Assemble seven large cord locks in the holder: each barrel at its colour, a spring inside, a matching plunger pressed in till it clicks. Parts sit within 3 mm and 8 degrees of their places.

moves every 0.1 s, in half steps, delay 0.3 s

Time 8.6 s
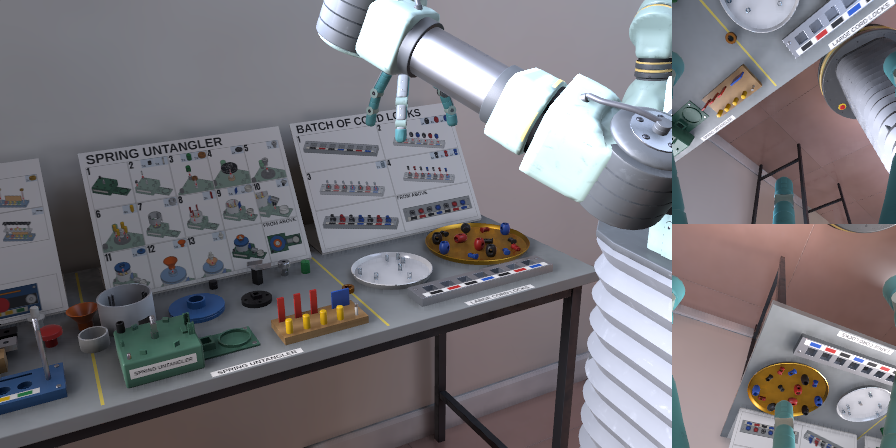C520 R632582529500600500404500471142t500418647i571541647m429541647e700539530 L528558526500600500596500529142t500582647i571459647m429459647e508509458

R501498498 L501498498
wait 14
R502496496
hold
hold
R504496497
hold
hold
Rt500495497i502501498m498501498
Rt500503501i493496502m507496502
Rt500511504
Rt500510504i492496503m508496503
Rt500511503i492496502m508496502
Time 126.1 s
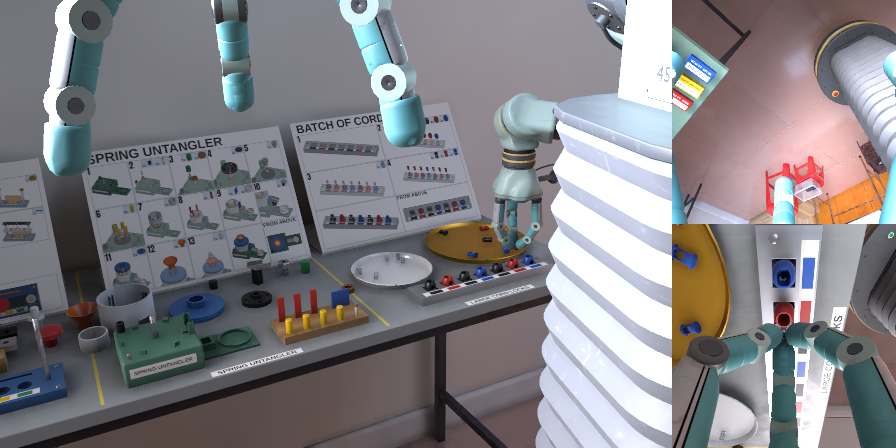C520 R581621543500600501491501400005t500489647i510505647m491505648e644565513 L488515329500600500485500599142t500582647i571459647m429459647e552466299

R500518500498500499500
R500524500
R500524500
R501520498
R501518498
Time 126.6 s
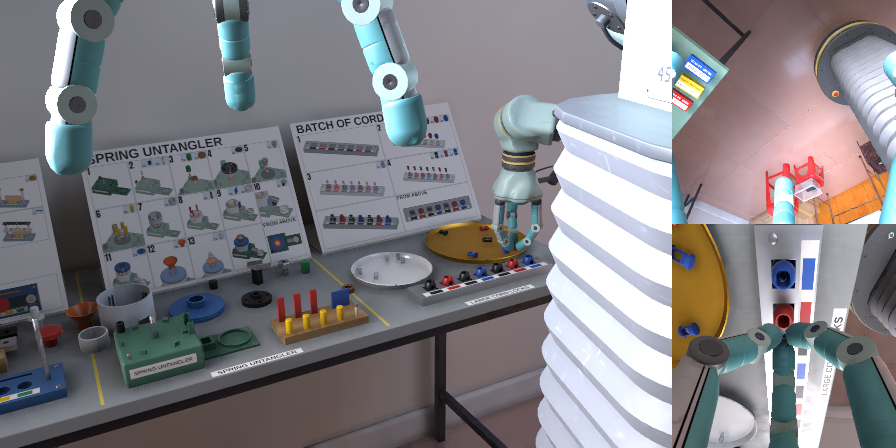C520 R581622543500600500491500400005t500489647i510505647m491505648e644566513 L489515329500600500485500599142t500582647i571459647m429459647e552466299

R502512501
R502508501
R502504501
hold
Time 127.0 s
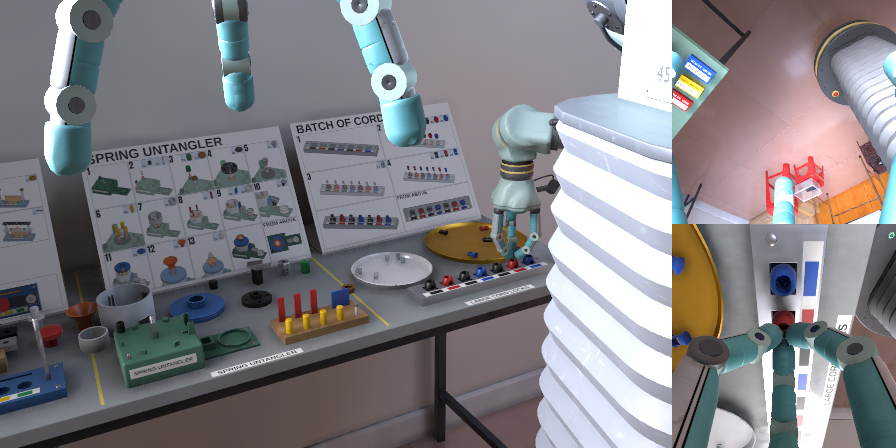C520 R580627543500600500491500400005t500489647i510505647m491505648e643568511 L488515329500600500485500599142t500582647i571459647m429459647e552466299

hold
hold
hold
hold
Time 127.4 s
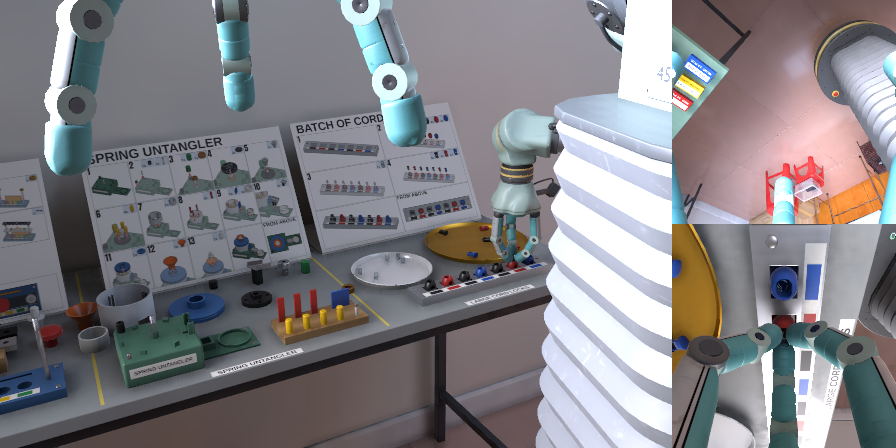C520 R580628543500600500491500400005t500489647i510505647m491505648e642569510 L489515329500600500485500599142t500582647i571459647m429459647e552466299

R502500501m503498498
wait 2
Ri498499499m502498499
Rt500501500i499500500m501499500
Rt500499500i501500500m499500500
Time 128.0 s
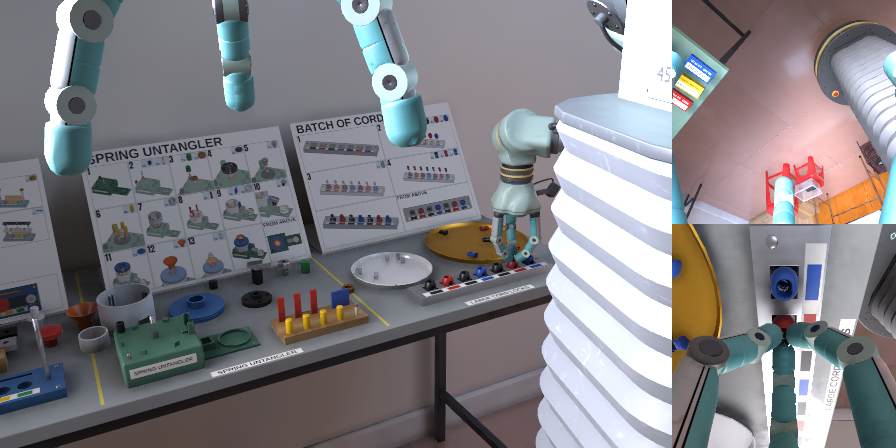C520 R580628543500600500491500400005t500490647i510505647m491505647e642569510 L489515328500600500485500599142t500582647i571459647m429459647e552466299

Rt500497500i502501500m498501500
Rt500496500i503502500m497502500
hold
Ri502501500
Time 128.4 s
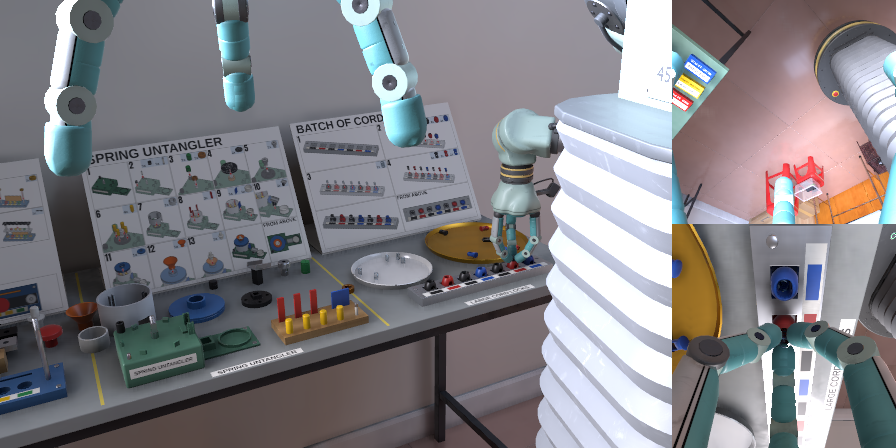C520 R580628543500600500491500400006t500489647i510505647m490505648e642569510 L489515328500600500485500599142t500582647i571459647m429459647e552466299

hold
R502496501t500501500
R502484501i499500499m500500499e501496503
R497470501t500501499e501490512
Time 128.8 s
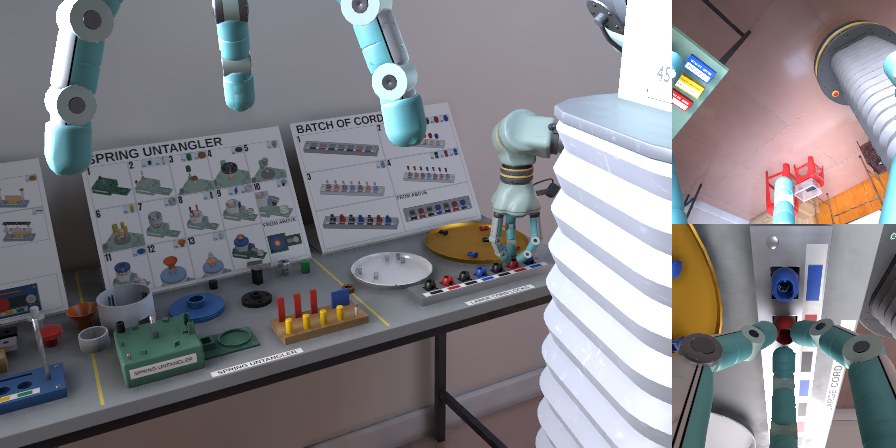C520 R580629543500600500491500400013t500485647i513507647m488507648e642569510 L489515329500600500485500599142t500582647i571459647m429459647e552466299

R484462505502502501500i499500500
R463466511500506500500
R431476522500512500500
R404488531500516500500m501500500e415500569
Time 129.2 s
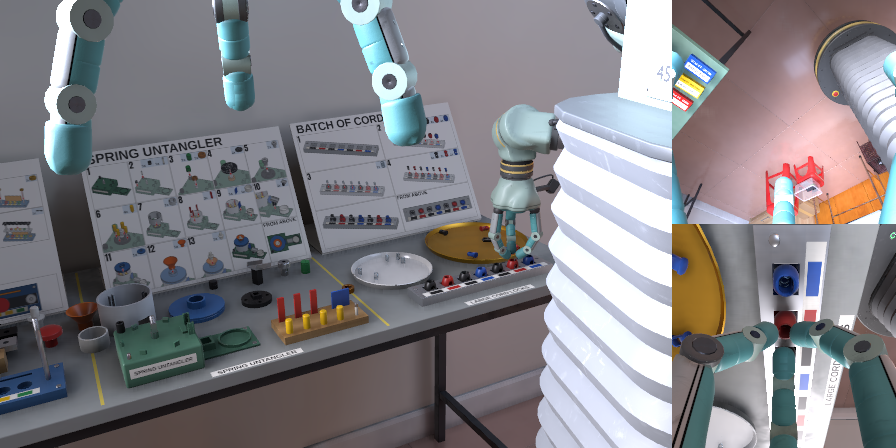C520 R580626544500600500491500400012t500486647i512507646m488507647e642568511 L489515329500600500485500599142t500582647i571459647m429459647e552466299

R383494538500520500500e391506567
R375498541500520500500e381506562
R374496543500520500500e375502554
R375496541500520500500e373500545
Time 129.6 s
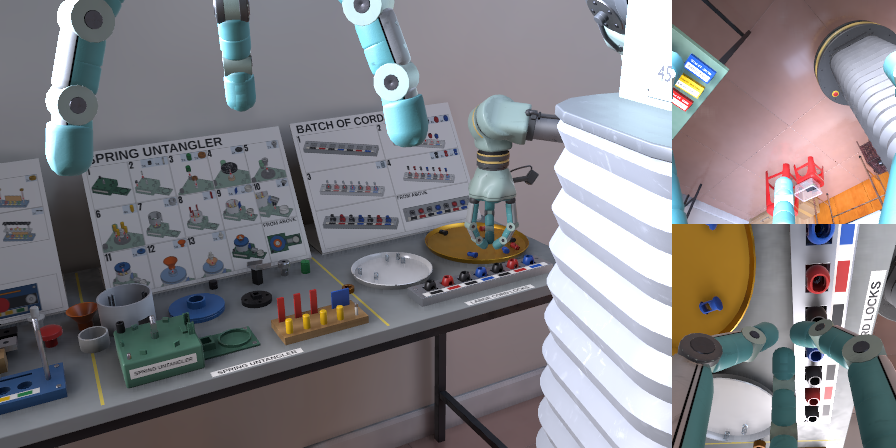C520 R567622548500600500484500401011t500486646i512507647m488507647e634566520 L489515328500600500485500599142t500582647i571459647m429459647e552466299

R380496539502520501500
R387494536501520503500
R411496527501516503500
R439494519
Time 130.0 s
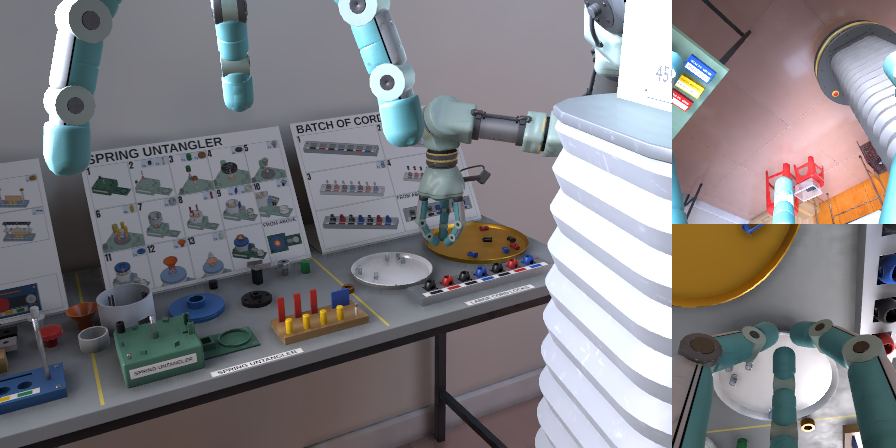C520 R544622555501600500471500404011t500486646i512507647m489507647e613567530 L488515329500600500485500599142t500582647i571459647m429459647e552466299

R469496509502504501500
R489496504502502501500
hold
hold
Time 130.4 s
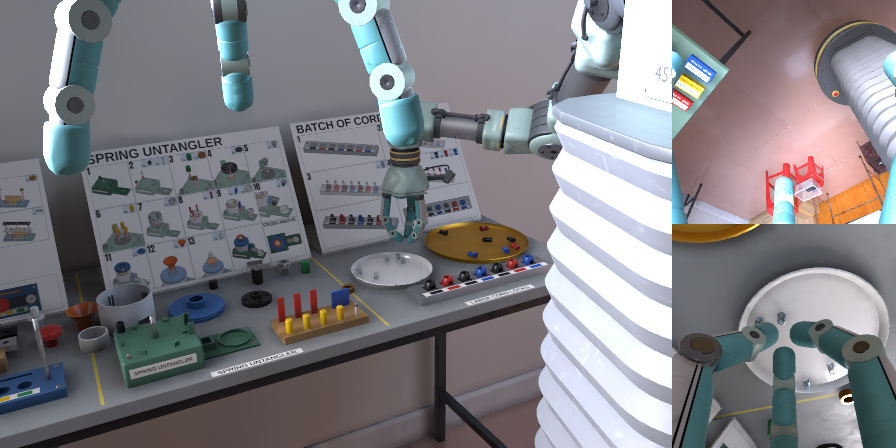C520 R529622560501600500463500407011t500486646i512507647m489507647e596565534 L488515329500600500485500599142t500582647i571459647m429459647e552466299

hold
hold
hold
R502496496
hold
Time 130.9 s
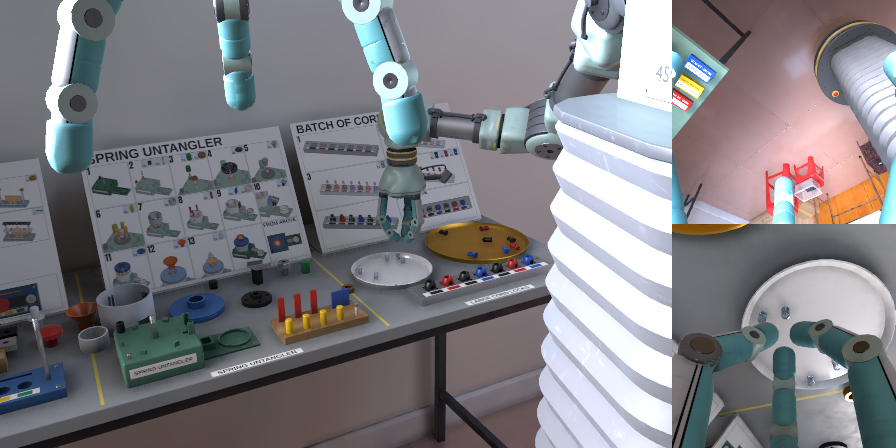C520 R528622561500600500463500407011t500486646i512507647m489507647e594565534 L489515329500600500485500599142t500582647i571459647m429459647e552466299

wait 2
R504512497
R504530497e489520481
R504540497e487526476
R501540498
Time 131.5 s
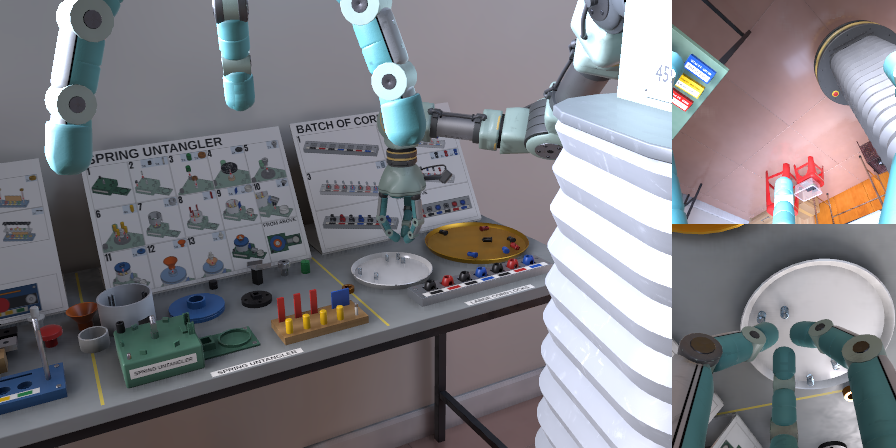C520 R528622560500600500463500407011t500486646i512507647m489507647e594565534 L489515329500600500485500599142t500582647i571459647m429459647e552466299

R501534498
R501528498
R503520499
R503514499
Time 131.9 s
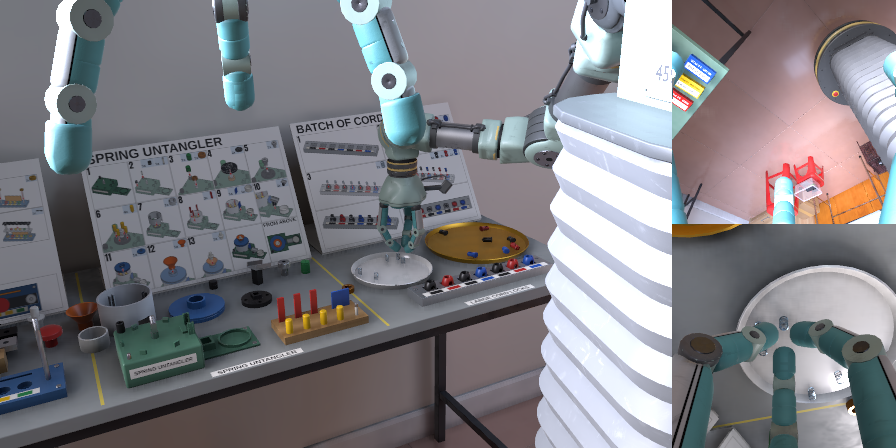C520 R528628560500600500463500407011t500486646i512507647m489507647e593569531 L488515329500600500485500599142t500582647i571459647m429459647e552466299

hold
hold
hold
Rt500504500i496498500m504498500
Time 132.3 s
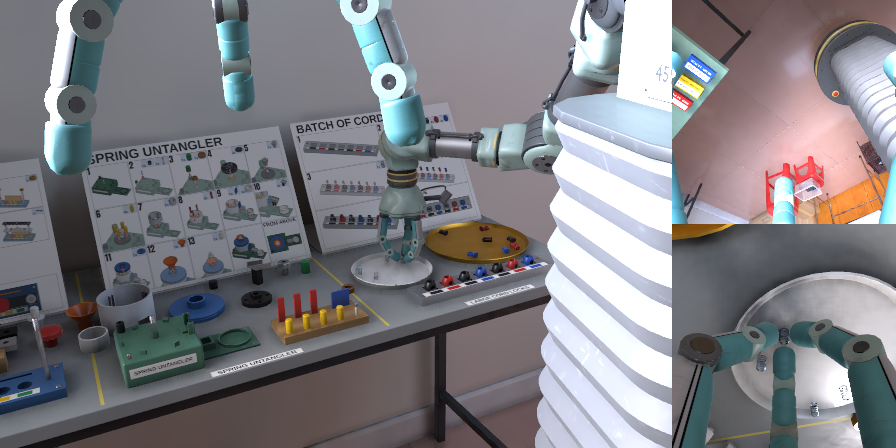C520 R528633560500600500463500407011t500486646i512507647m489507647e592570530 L488515329500600500485500599142t500582647i571459647m429459647e552466299

Ri495497500m504497500
R503498499t500504500i495497500m505497500
Rt500501500i498499499m502499499
R503496499t500501499i497498498m503499498
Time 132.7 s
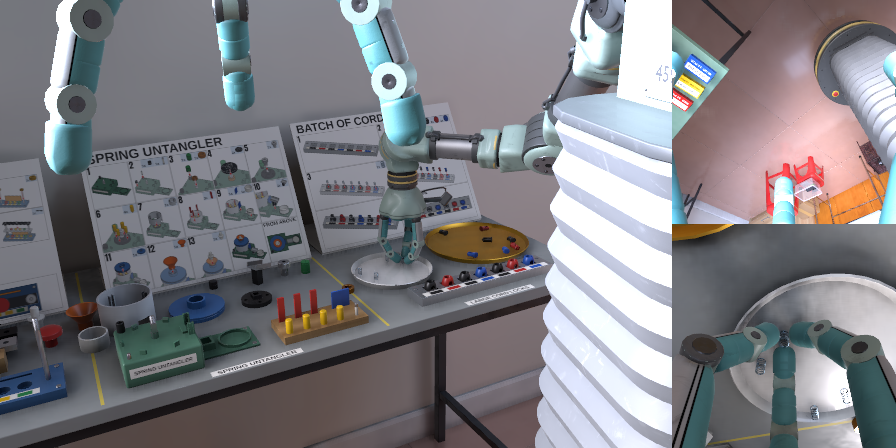C520 R528634560500600500463500407008t500488646i510506647m490506647e592571529 L488515329500600500485500599142t500582647i571459647m429459647e552466299

R503482499
R503466499t500502499
R505444498
R512434493499498502500
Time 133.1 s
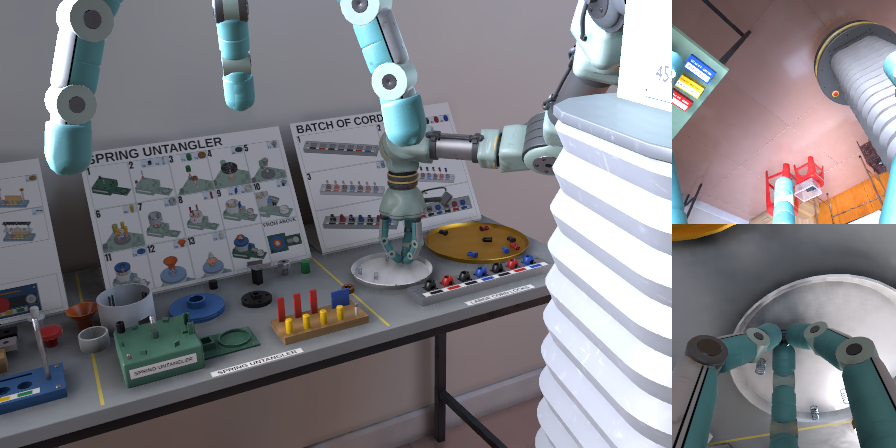C520 R529634560500600500463500407005t500489647i509505647m491505647e592571529 L489515329500600500485500599142t500582647i571459647m429459647e552466299

R538442481499492502500e544484515
R566458466498488499500e571492501
R594478455498482499500e596500487
R611490447500480500500e610502476
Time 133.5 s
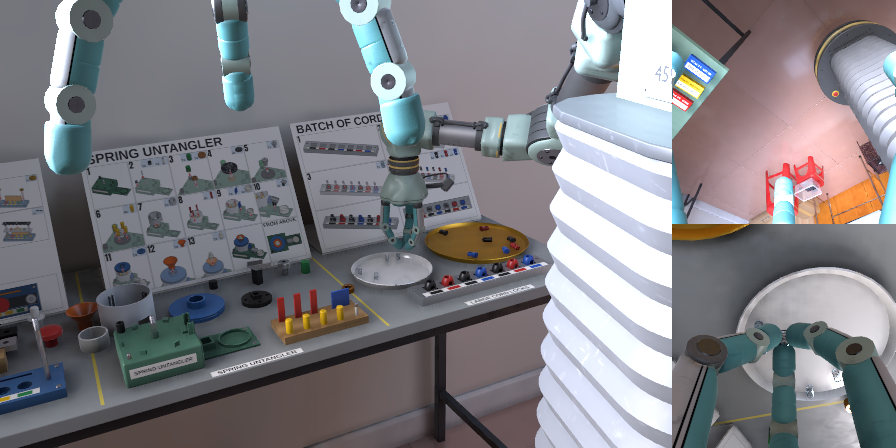C520 R530625560500600500463500407005t500489647i509505647m491505647e594568532 L488515329500600500485500599142t500582647i571459647m429459647e552466299

R619496445500478500500e616504463
R620498441500478500500e615502456
R618498442498478499500e610498449
R611498446498478499500e603494446
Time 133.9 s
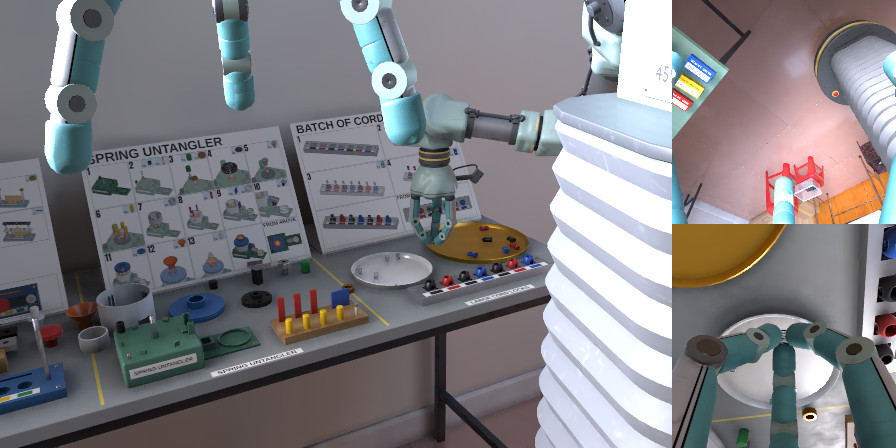C520 R546621552499600500473500404005t500489647i509505647m491505647e610567531 L489515329500600500485500599142t500582647i571459647m429459647e552466299

R590498457498482499500e581494453
R564498469500488500500e555494465
R535498484e529498481
hold
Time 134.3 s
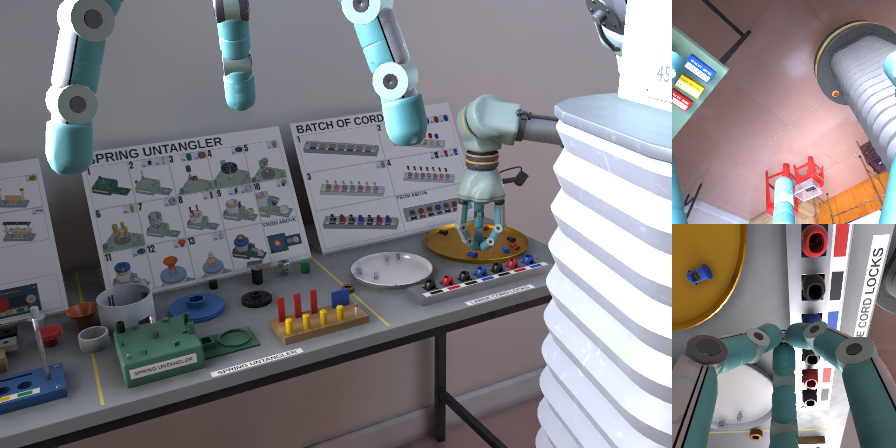C520 R564621543499600500485500401005t500489647i509505647m491505647e631567522 L489515329500600500485500599142t500582647i571459647m429459647e552466299

hold
R503500499i497499498m502498499
hold
R503500499
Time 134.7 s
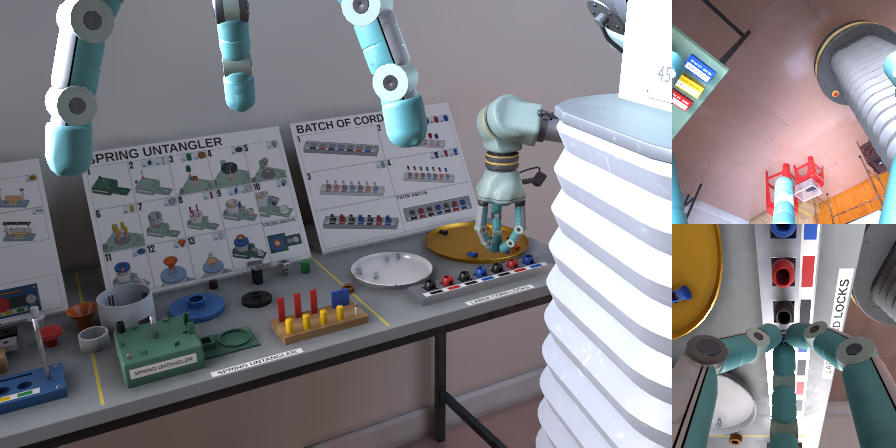C520 R572621539499600500490500400005t500489647i509505647m491505647e639567517 L489515328500600500485500599142t500582647i571459647m429459647e552466299

R503508499501498498500
R503518499
R503524499
R502524501
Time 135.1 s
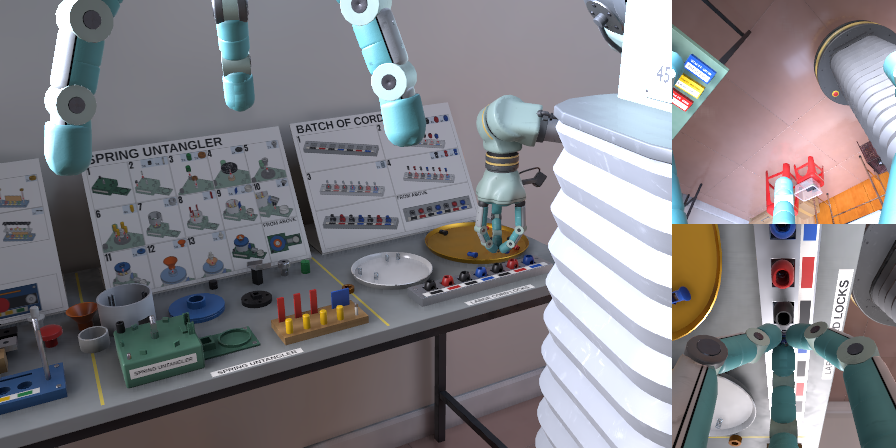C520 R572621539500600500490500400005t500489647i509505647m491505647e639567517 L488515329500600500485500599142t500582647i571459647m429459647e552466299

R502520501
R502518501
R503512499i498498499
R503510499e495512488
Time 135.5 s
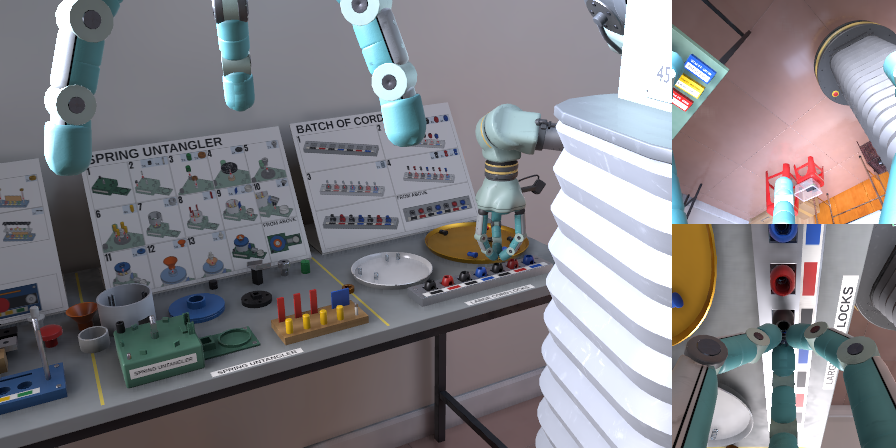C520 R572626539501600500491500400005t500489647i509505647m491505647e638569515 L488515329500600500485500599142t500582647i571459647m429459647e552466299

hold
hold
hold
hold
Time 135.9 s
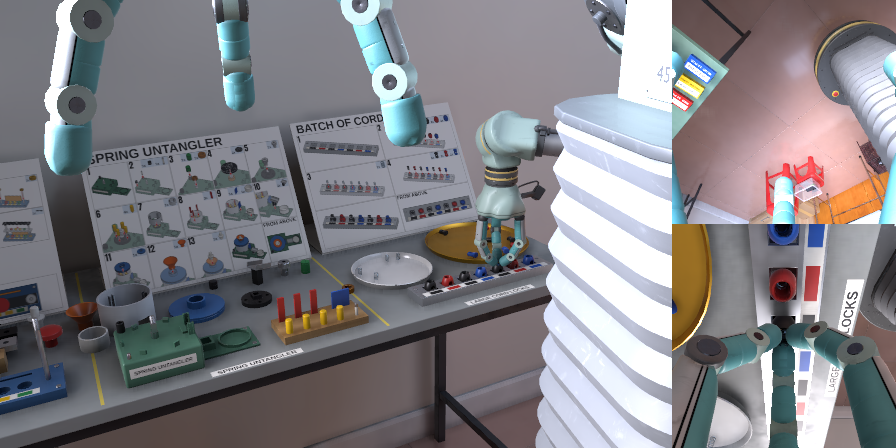C520 R572628539500600500491500400005t500489647i509505647m491505647e637571513 L489515329500600500485500599142t500582647i571459647m429459647e552466299

hold
hold
R502500501
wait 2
Ri498499499m502499499
Rt500501500i499500500m501500500
Rt500499500i501500500m499500500
Rt500498500i502501500m498501500
Rt500497500i502501500m497501500
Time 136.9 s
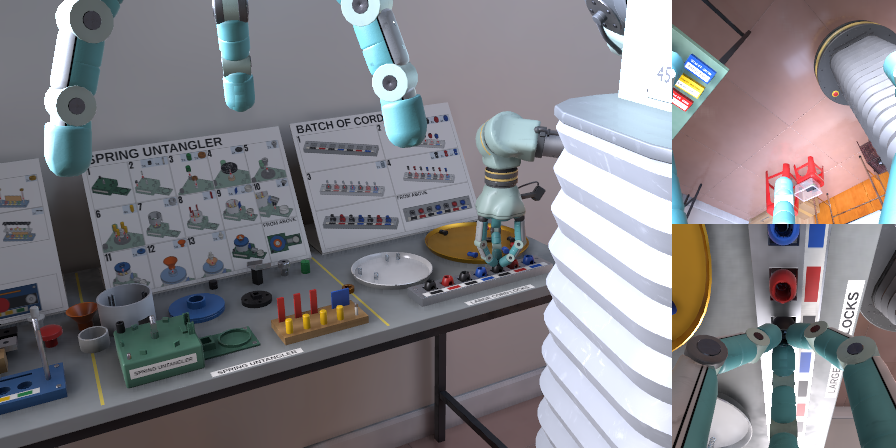C520 R572628539500600500491500400005t500489647i510505647m491505647e637571512 L489515328500600500485500599142t500582647i571459647m429459647e552466299

Ri502501500m498501500
R502496501t500499500
R500482500
R497468501m499501500
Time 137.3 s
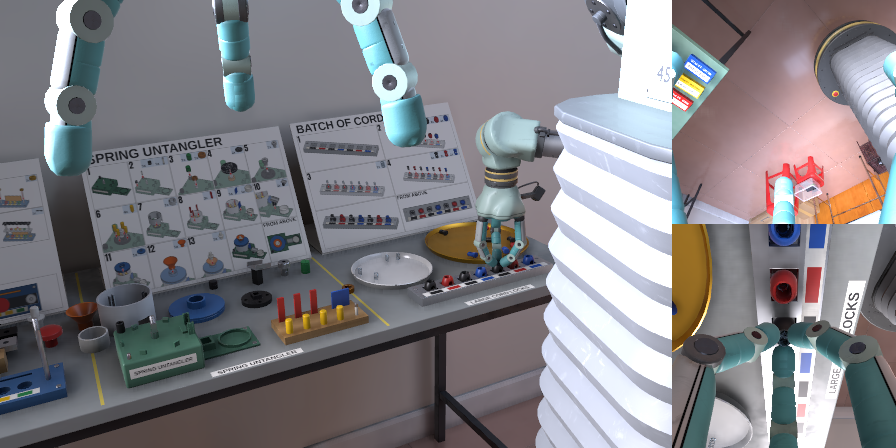C520 R572629539500600500491500400008t500488647i510506647m490505647e637571512 L489515329500600500485500599142t500582647i571459647m429459647e552466299

R479462501
R457466501500502500500m500501500e465486543
R420478505500506500500e430498552
R390488506499508502500m501500500e398506557
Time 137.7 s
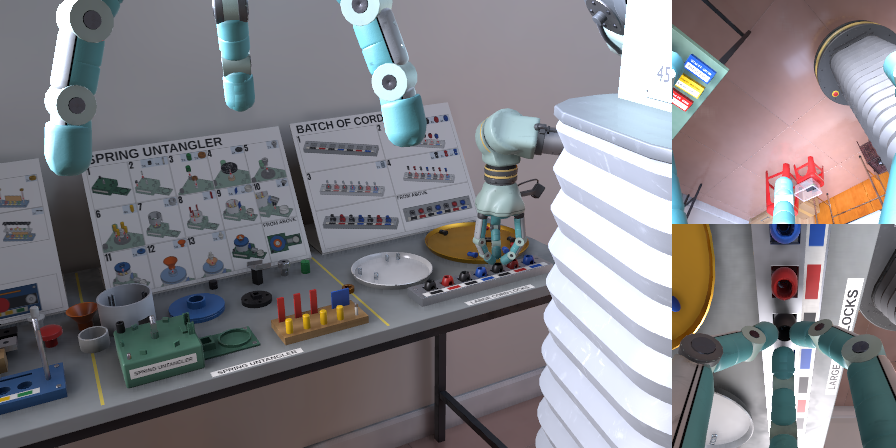C520 R572626540500600500491500400011t500486647i512507647m488506647e637570514 L489515329500600500485500599142t500582647i571459647m429459647e552466299

R368496506499508502500e376508557
R361498507500508500500e364508549
R358496508500508500500e359504538
R361496507500508500500e358502526
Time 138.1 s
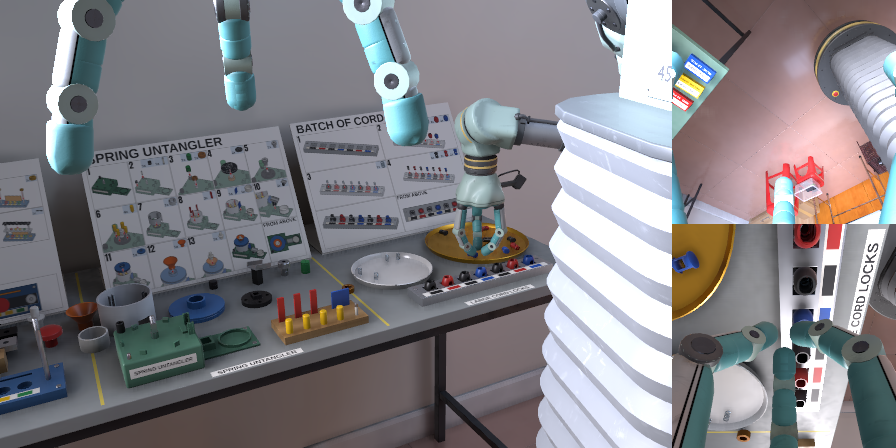C520 R560622540500600500489500401012t500486647i512507647m488507647e627569522 L489515329500600500485500599142t500582647i571459647m429459647e552466299

R365494507499508502500e361500514
R374496507501508503500e369500503
R400494504e395500495
R432496502502504501500e426500492
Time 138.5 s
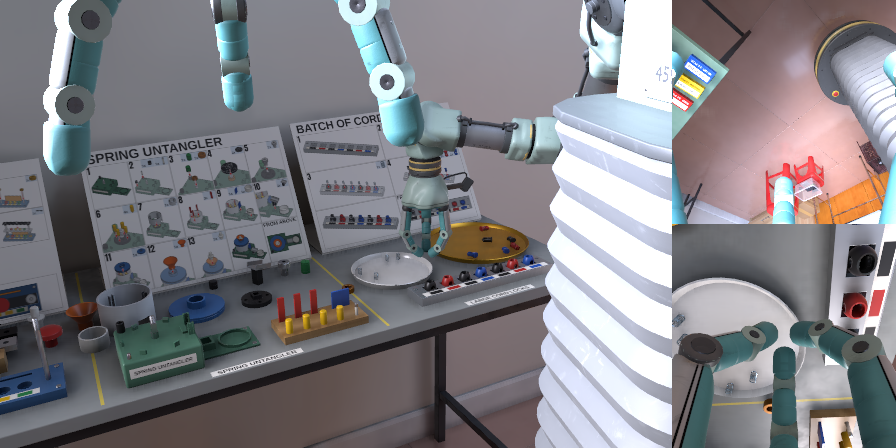C520 R534623542501600500484500401011t500486647i512507647m489507647e603569530 L488515329500600500485500599142t500582647i571459647m429459647e552466299

R466496501
R487496500
hold
hold
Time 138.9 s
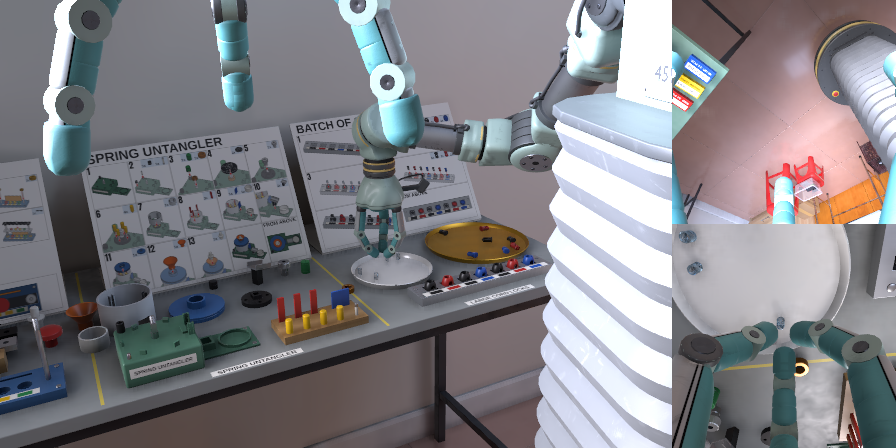C520 R516622543501600500480500402011t500486647i512507647m489507647e584569530 L488515329500600500485500599142t500582647i571459647m429459647e552466299

hold
hold
hold
R504496497
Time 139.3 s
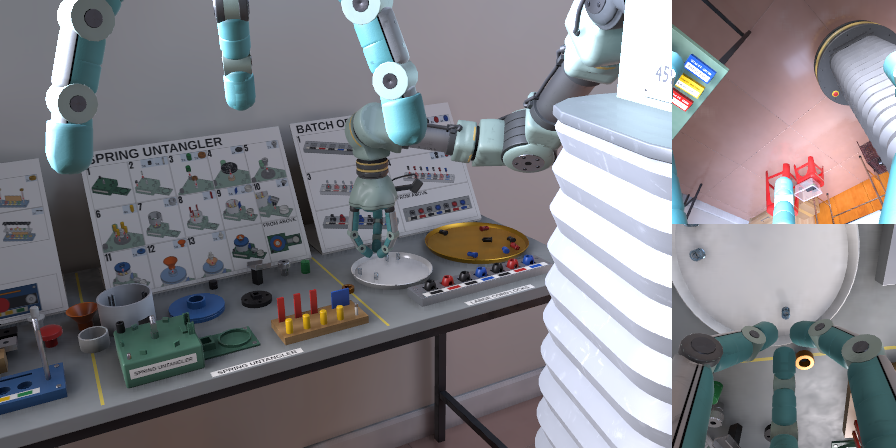C520 R513622543501600500479500402011t500486647i512507647m489507647e582569530 L489515329500600500485500599142t500582647i571459647m429459647e552466299

hold
R504496497
hold
hold
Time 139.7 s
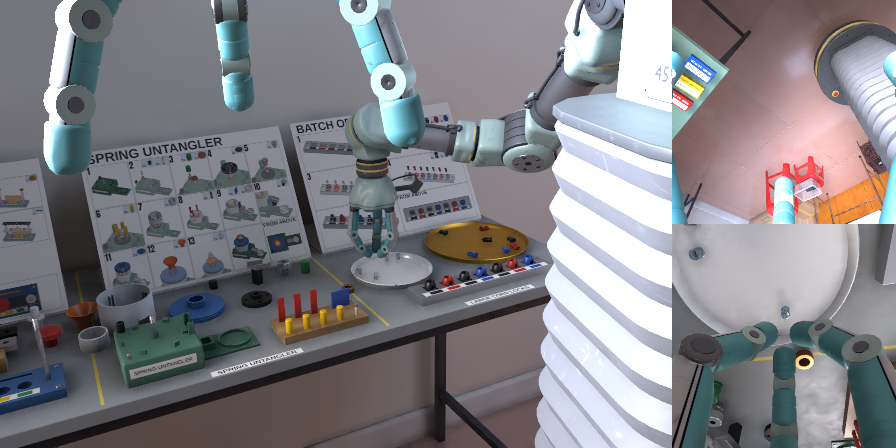C520 R513622543501600500480500402011t500486647i512507647m489507647e582569530 L488515329500600500485500599142t500582647i571459647m429459647e552466299

R501514498t500498500i501501500m498501500
R503530499499500502500
R504540497t500499500
R504538497
R502534496
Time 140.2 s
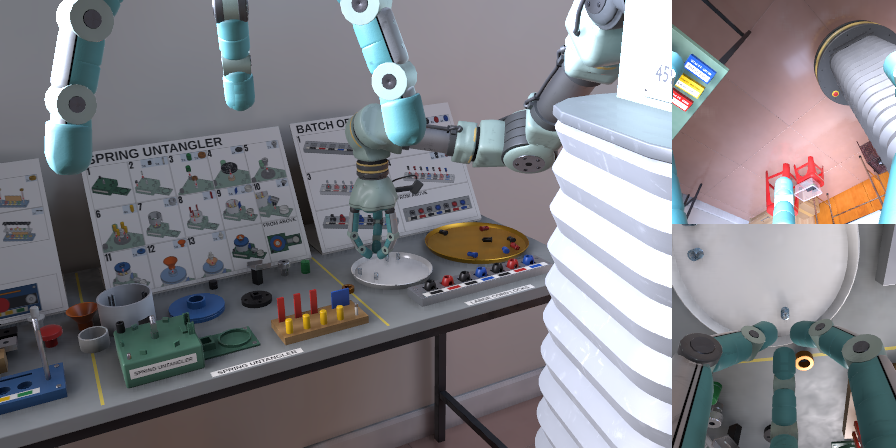C520 R513624543500600500480500402013t500485647i512507647m488507647e582569530 L489515329500600500485500599142t500582647i571459647m429459647e552466299

R503528499
R501522498
R503514499
R503508499
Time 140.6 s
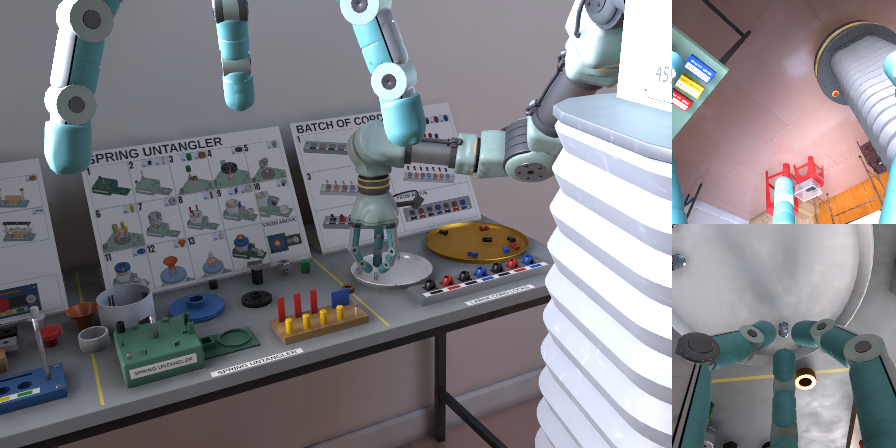C520 R513631542500600500480500402015t500485647i513508647m487508647e582572527 L488515329500600500485500599142t500582647i571459647m429459647e552466299

R503502499
hold
hold
Rt500505500i496497500m504497500
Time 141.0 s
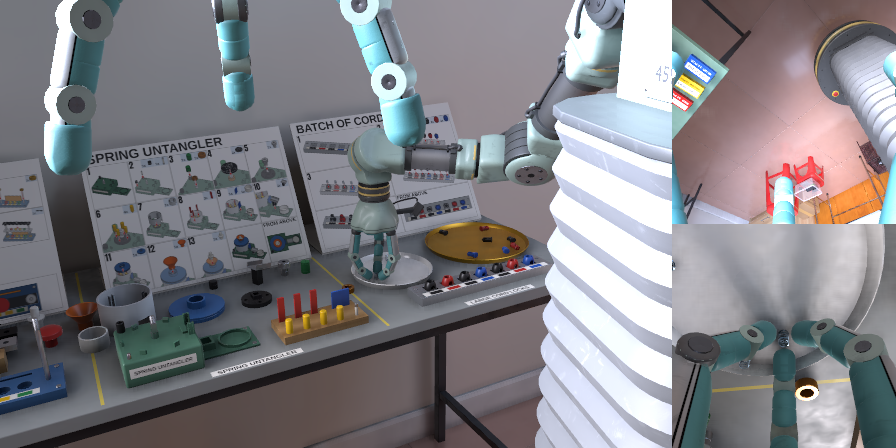C520 R513634542500600500480500402015t500485647i513508647m487508647e582574525 L488515329500600500485500599142t500582647i571459647m429459647e552466299

Ri495497500m505497500
Rt500506500i495497500m505497500
Rt500506499i494497499m506497499
Rt500502499i496498498m503498498
hold
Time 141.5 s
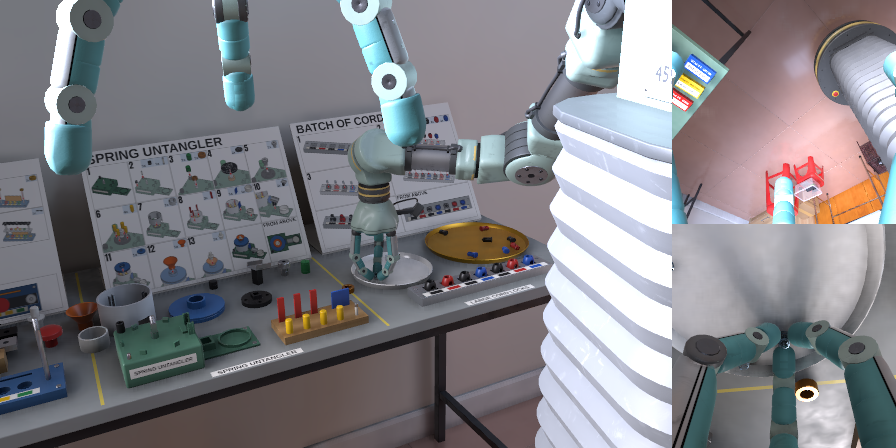C520 R513634542500600500480500402007t500489647i510506647m490506647e582574525 L488515329500600500485500599142t500582647i571459647m429459647e552466299

R503494499e494504495
R503480499
R503462499
R507444499
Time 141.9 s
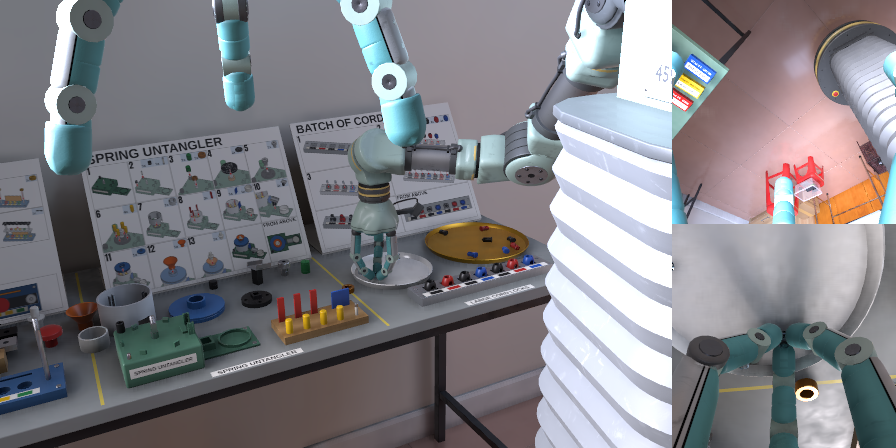C520 R513634542500600500480500402005t500489647i509505647m490505647e582574525 L489515329500600500485500599142t500582647i571459647m429459647e552466299

R517434497
R544444493500498500500e539480526
R577462489501494498500e569488518
R608480484501492498500e599496507
